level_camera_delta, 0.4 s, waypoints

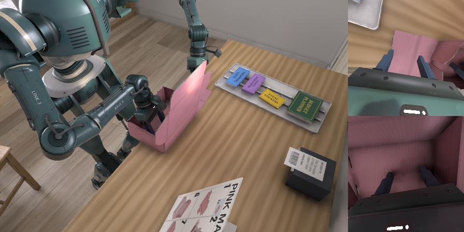R -58 727 583, 31 94 -15, -44 0 -90, 70. L 108 699 812, 6 93 -36, -52 -28 -80, 63. Base. Camera 744, 0 75 66, 100 0 0

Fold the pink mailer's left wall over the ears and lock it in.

R501513496500499500501 L467507528490505523534 B500500500
